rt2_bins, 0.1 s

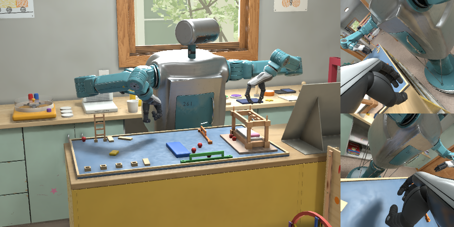R 371 -298 87, 0 0 -100, -50 87 0, 17, tips 17 24 106, 17 69 108, 6 43 74. L 338 224 120, 0 0 -100, 23 97 0, 22, tips 15 -28 124, 23 -65 125, 6 -65 125. Base. Camera 2159 -974 591, -89 38 -24, 39 92 -1

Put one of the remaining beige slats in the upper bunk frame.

0 119 114 121 128 128 136 209 128 128 128 128 128 128 128 128 128 128 128 128 128 128 128 196 128 128 128 128 128 128 128 128 128 128 128 128
